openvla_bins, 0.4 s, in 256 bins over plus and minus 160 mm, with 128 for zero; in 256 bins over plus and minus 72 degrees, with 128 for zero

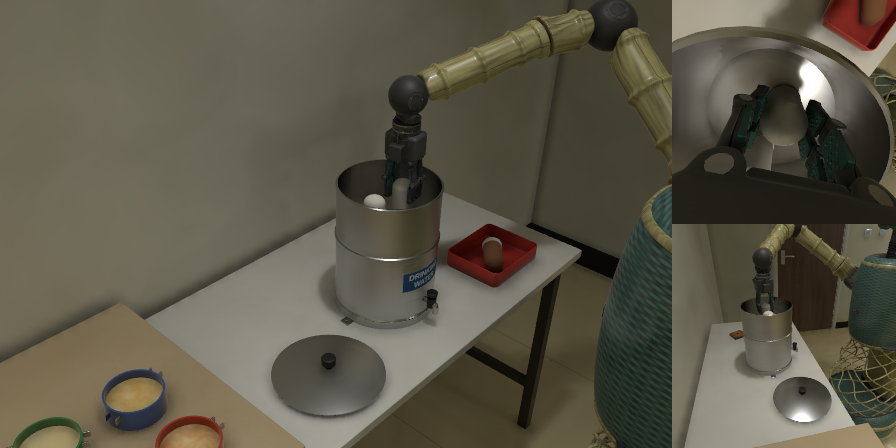R 155 -79 1681, 0 85 52, 83 30 -48, 46. Camera 1093, 1 -85 -52

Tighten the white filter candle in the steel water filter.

128 127 128 128 198 171 83
